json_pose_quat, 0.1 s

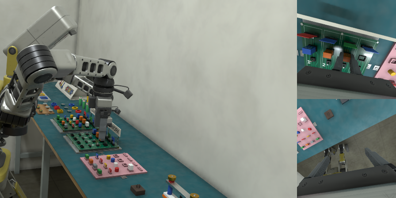R 322 -243 284, 0 0 -100, 0 -100 0, 110. L 429 324 39, 0 0 -100, 23 -97 0, 20. Base. Camera 133 -1406 695, 28 93 -24, 96 -26 12
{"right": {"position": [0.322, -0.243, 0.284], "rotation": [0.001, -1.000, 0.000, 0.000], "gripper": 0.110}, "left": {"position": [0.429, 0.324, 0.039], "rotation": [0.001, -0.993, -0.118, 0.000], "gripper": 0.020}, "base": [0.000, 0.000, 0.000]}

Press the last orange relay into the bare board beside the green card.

{"right": {"position": [0.321, -0.243, 0.283]}, "left": {"position": [0.429, 0.324, 0.041], "gripper": 0.031}}
